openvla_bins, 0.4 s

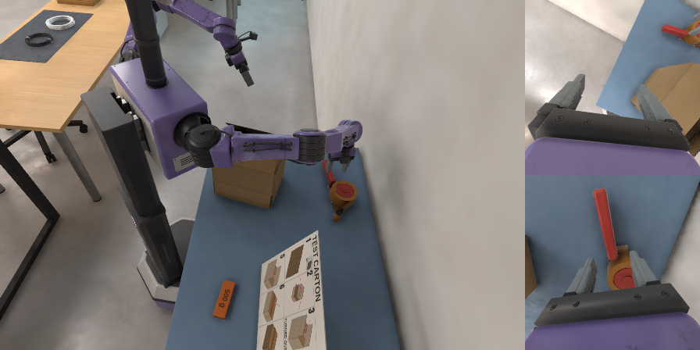R 308 -27 1305, -6 65 76, 99 -8 15, 60. L -61 -407 1275, 36 54 76, 22 75 -63, 94. Base. Camera 1054, 6 -65 -76

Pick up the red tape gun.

125 144 142 128 129 127 163 128 128 128 128 128 128 255 128 128 128
